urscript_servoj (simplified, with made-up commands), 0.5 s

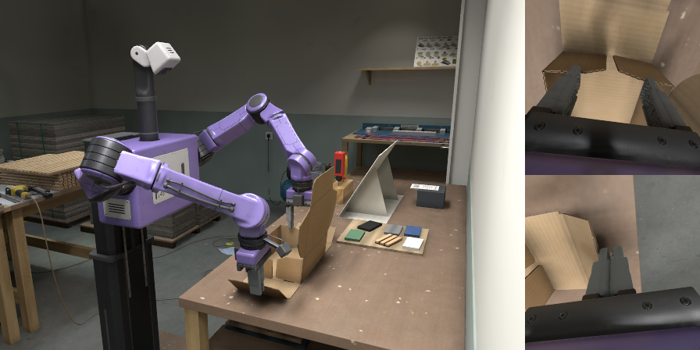R joints 122 40 41 91 103 72 11, 545 -240 58, 0 13 -99, 0 -99 -13, 5. L joints 129 23 39 95 108 70 115, 528 144 88, 3 0 -100, 100 -3 3, 78. Torso joints 732. Base. Camera 972 -1110 574, -41 88 -23, 91 42 -1
right: servoj([2.1252, 0.7032, 0.7205, 1.5874, 1.7955, 1.2626, 0.1908])
right: rq_move(242)
left: servoj([2.2548, 0.3944, 0.6854, 1.6547, 1.8874, 1.2186, 1.9998])
left: rq_move(44)
set_torso([0.732])
set_base([0.000, 0.000, 0.0000])

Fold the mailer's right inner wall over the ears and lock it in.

right: servoj([2.1426, 0.8906, 0.8285, 1.7087, 1.8845, 1.1001, 0.2308])
right: rq_move(130)
left: servoj([2.2167, 0.3895, 0.6849, 1.6219, 1.8993, 1.2255, 1.9680])
left: rq_move(43)
set_torso([0.731])
set_base([0.000, 0.000, 0.0009])
